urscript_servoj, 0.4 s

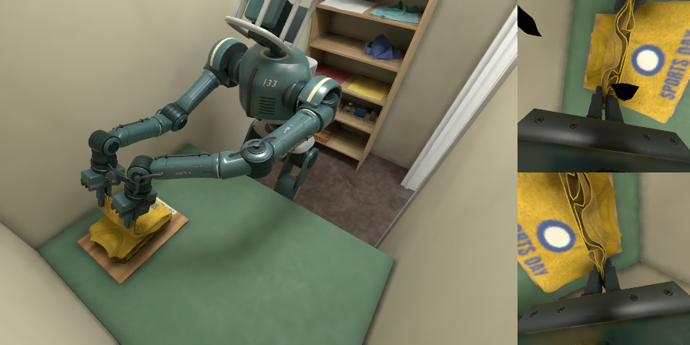R joints 64 0 -23 52 16 -89 -79, 690 -127 932, 40 3 -92, 91 13 40, 7. L joints 87 3 -90 47 77 -65 -38, 673 4 932, 40 -14 -90, -91 -12 -39, 7. Torso joints 376. Base. Camera 745 568 1633, -52 -44 -73, -68 74 3
servoj([1.1090, -0.0033, -0.4000, 0.8996, 0.2803, -1.5531, -1.3846]) # right
rq_move(239) # right
servoj([1.5170, 0.0588, -1.5754, 0.8251, 1.3394, -1.1315, -0.6671]) # left
rq_move(239) # left
set_torso([0.376])
set_base([0.000, 0.000, 0.0000])

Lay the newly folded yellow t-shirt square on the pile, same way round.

servoj([1.1181, -0.0110, -0.4016, 0.8513, 0.2789, -1.5172, -1.3911]) # right
rq_move(245) # right
servoj([1.5020, 0.0391, -1.5723, 0.7758, 1.3399, -1.1163, -0.6964]) # left
rq_move(245) # left
